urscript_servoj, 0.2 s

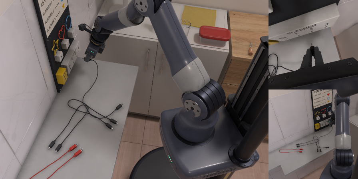R joints 61 51 78 25 33 -55, 390 -483 90, 37 -18 -91, -43 -91 0, 11. Torso joints 545. Base. Camera 458 490 990, -20 -62 -76, -97 25 4
servoj([1.0608, 0.8985, 1.3571, 0.4386, 0.5806, -0.9549])
rq_move(230)
set_torso([0.545])
set_base([0.000, 0.000, 0.0000])

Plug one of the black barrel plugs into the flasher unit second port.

servoj([1.0643, 0.9269, 1.3082, 0.4414, 0.6020, -0.9530])
rq_move(255)
set_base([0.000, 0.000, 0.0001])
